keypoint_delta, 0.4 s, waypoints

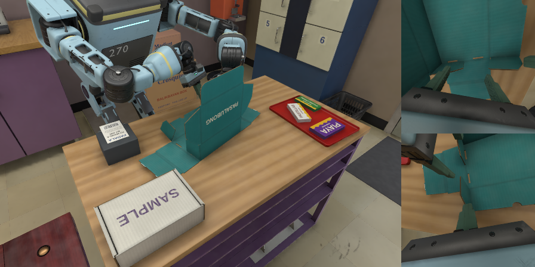R 6 543 930, 40 90 -20, -64 12 -76, 0. L 109 543 851, 0 100 -1, -41 1 91, 80. Base. Camera 624, 0 63 78, 100 0 0

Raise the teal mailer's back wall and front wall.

R475552502487507512487507512 L502513498494495512498504504
